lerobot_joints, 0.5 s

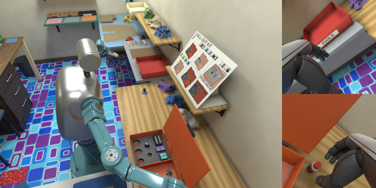R joints 55 87 -37 48 100 -58 -26, 441 -761 90, 0 0 -100, 95 -32 0, 42, tips 15 18 124, 22 76 125, 4 75 125. L joints 3 55 51 137 73 -105 18, 371 429 151, 0 0 -100, -100 0 0, 96, tips 15 12 123, 21 -106 124, 4 -106 125. Torso joints 194. Base. Camera 129 -948 1012, 25 70 -66, 94 -34 0
{"right_j1.pos": 54.8, "right_j2.pos": 86.6, "right_j3.pos": -36.7, "right_j4.pos": 47.6, "right_j5.pos": 100.3, "right_j6.pos": -57.8, "right_j7.pos": -25.9, "right_grip.pos": 44, "right_thumb_x.pos": 14.9, "right_thumb_y.pos": 18.2, "right_thumb_z.pos": 124.4, "right_index_x.pos": 21.6, "right_index_y.pos": 75.5, "right_index_z.pos": 125.4, "right_middle_x.pos": 4.1, "right_middle_y.pos": 75.4, "right_middle_z.pos": 125.3, "left_j1.pos": 2.7, "left_j2.pos": 55.1, "left_j3.pos": 51.0, "left_j4.pos": 136.9, "left_j5.pos": 72.5, "left_j6.pos": -105.1, "left_j7.pos": 17.7, "left_grip.pos": 100, "left_thumb_x.pos": 15.1, "left_thumb_y.pos": 11.9, "left_thumb_z.pos": 123.1, "left_index_x.pos": 21.2, "left_index_y.pos": -105.6, "left_index_z.pos": 124.3, "left_middle_x.pos": 4.1, "left_middle_y.pos": -106.2, "left_middle_z.pos": 125.3, "t1.pos": 194.1, "forward.pos": 0.0, "left.pos": 0.0, "turn_left.pos": 0.0}

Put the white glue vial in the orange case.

{"right_j1.pos": 54.7, "right_j2.pos": 79.7, "right_j3.pos": -35.3, "right_j4.pos": 41.4, "right_j5.pos": 97.9, "right_j6.pos": -55.6, "right_j7.pos": -30.5, "right_grip.pos": 46, "right_thumb_x.pos": 15.0, "right_thumb_y.pos": 17.8, "right_thumb_z.pos": 124.4, "right_index_x.pos": 21.5, "right_index_y.pos": 75.6, "right_index_z.pos": 125.3, "right_middle_x.pos": 4.1, "right_middle_y.pos": 76.6, "right_middle_z.pos": 125.3, "left_j1.pos": 2.7, "left_j2.pos": 55.1, "left_j3.pos": 50.9, "left_j4.pos": 136.9, "left_j5.pos": 72.5, "left_j6.pos": -105.0, "left_j7.pos": 17.6, "left_grip.pos": 100, "left_thumb_x.pos": 15.1, "left_thumb_y.pos": 11.9, "left_thumb_z.pos": 123.1, "left_index_x.pos": 21.2, "left_index_y.pos": -105.6, "left_index_z.pos": 124.3, "left_middle_x.pos": 4.1, "left_middle_y.pos": -106.1, "left_middle_z.pos": 125.3, "t1.pos": 194.1, "forward.pos": -0.2, "left.pos": -0.1, "turn_left.pos": 0.0}
